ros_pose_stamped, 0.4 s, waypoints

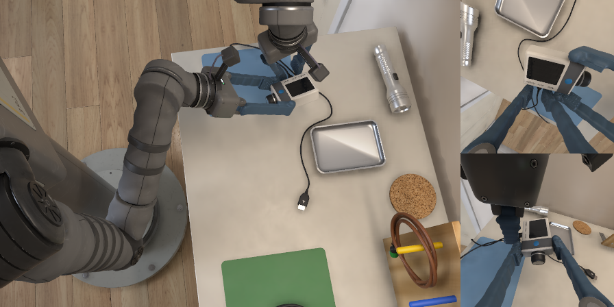R 510 -195 921, 80 -35 -48, -18 -91 36, 59. L 566 -156 908, 15 -4 -99, -97 16 -15, 18. Camera 231 -434 1743, 15 22 -96, 83 -55 0
right_pose: {position: {x: 0.5096, y: -0.1948, z: 0.9213}, orientation: {x: 0.860, y: 0.006, z: 0.466, w: 0.207}}
right_gripper: {position: 0.0589}
left_pose: {position: {x: 0.5661, y: -0.1557, z: 0.9076}, orientation: {x: -0.645, y: 0.761, z: -0.064, w: 0.045}}
left_gripper: {position: 0.0177}

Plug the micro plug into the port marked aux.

right_pose: {position: {x: 0.5108, y: -0.1956, z: 0.9220}, orientation: {x: 0.859, y: 0.002, z: 0.468, w: 0.207}}
right_gripper: {position: 0.0490}
left_pose: {position: {x: 0.5707, y: -0.1373, z: 0.9276}, orientation: {x: -0.644, y: 0.761, z: -0.063, w: 0.044}}
left_gripper: {position: 0.0180}
